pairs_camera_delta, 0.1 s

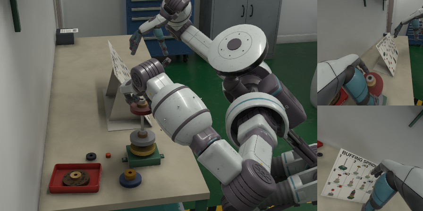R -40 -238 1875, 0 88 47, -100 -5 8, 119, tips 21 -14 152, 30 130 154, 6 130 154. L -62 0 1538, 24 64 73, 81 28 -51, 55, tips 21 -8 153, 21 -110 155, 9 -56 78. Camera 961, 0 -88 -47

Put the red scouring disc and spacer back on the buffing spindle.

R: position x=+0 y=+0 z=+0 thumb thumb_x=+0 thumb_y=+0 thumb_z=+0 index index_x=+0 index_y=+0 index_z=+0 middle middle_x=+0 middle_y=+0 middle_z=+0 | L: position x=+0 y=+4 z=+2 grip=-15 thumb thumb_x=+1 thumb_y=-19 thumb_z=-1 index index_x=+2 index_y=+19 index_z=+0 middle middle_x=+0 middle_y=+0 middle_z=+0
